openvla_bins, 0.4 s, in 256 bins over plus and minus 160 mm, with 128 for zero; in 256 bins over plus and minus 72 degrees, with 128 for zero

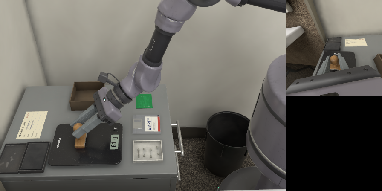R -201 101 919, -78 60 17, -32 -62 71, 30. Camera 757, 0 -76 -66

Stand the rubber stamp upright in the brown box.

128 101 118 128 129 129 55
